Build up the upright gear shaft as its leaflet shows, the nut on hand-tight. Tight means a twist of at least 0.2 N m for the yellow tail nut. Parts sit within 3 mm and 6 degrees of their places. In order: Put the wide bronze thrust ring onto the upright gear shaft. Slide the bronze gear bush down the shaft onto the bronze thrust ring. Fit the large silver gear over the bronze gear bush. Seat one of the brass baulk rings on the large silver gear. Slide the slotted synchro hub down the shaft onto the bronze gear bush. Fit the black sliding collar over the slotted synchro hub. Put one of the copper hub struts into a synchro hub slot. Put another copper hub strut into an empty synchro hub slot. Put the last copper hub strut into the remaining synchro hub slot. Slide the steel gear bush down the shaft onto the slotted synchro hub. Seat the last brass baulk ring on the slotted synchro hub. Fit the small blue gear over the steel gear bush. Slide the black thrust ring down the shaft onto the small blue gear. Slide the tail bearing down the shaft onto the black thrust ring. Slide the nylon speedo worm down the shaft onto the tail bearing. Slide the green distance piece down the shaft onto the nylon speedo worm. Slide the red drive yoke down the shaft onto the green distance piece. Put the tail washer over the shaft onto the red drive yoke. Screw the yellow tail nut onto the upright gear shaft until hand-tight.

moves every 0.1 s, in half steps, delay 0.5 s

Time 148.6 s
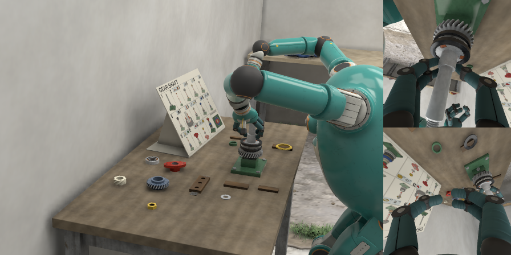C519 R556647763466581452571488430019t500481633i512517634m488517634e646599814 L561662702531578554406517530025t500523645i512477647m488483646e542590600

hold
Lt500495498i500506498m500501500
Lt500499500i500502500m500501500
Lt500501500i500499500m500500499
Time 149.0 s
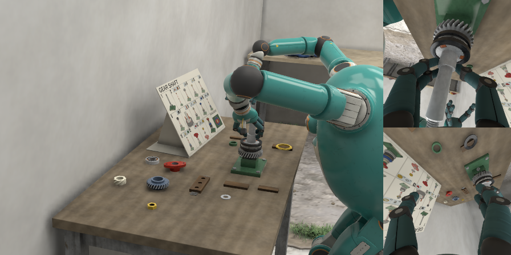C519 R556647763466581452571488430118t500431648i512566648m488566648e646599814 L561662702531578554406517530025t500523645i512477647m488483646e542590600

Lt500502500i500498500m500498499
Lt500503500i500497500m500496500
Lt500504500i500496500m500495500
Lt500506500i500495500m500490501
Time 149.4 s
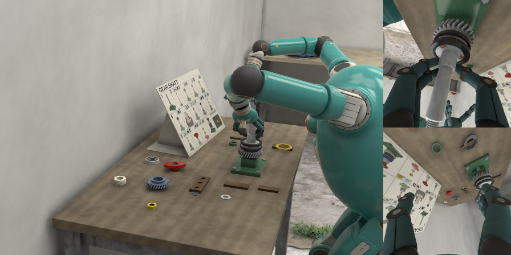C519 R556647763466581452571488430126t500425645i512574647m488574647e646599814 L561662702531578554406517529026t500523645i512477647m488482646e542590600

Lt500504500
hold
Lt500501500
R502502499t500505500i500496500m500495500 L499498498t500504500i500496500m500496500
R508506500500492500500t500513500i500488500m500488500 L488488483t500512500i500488500m500488500
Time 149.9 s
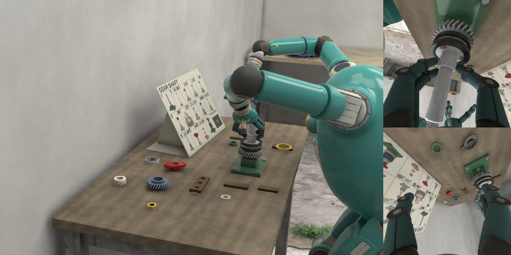C519 R556647763466581452571488430126t500425645i512574647m488574647e646599814 L561663702531578554406517529034t500527646i512474647m488478646e542590600

R516512497502482499500 L476478463500498500500t500520500i500480500m500480500
R527520494502472499500t500510499i500490499m500490499 L459476441500496500500t500519500i500482500m500481500
R539528490500460500500t500507500i500490500m500489500 L442480426502496499500t500512500
R552534491500450500500t500505500i500489500m500489500 L427494426502492501500
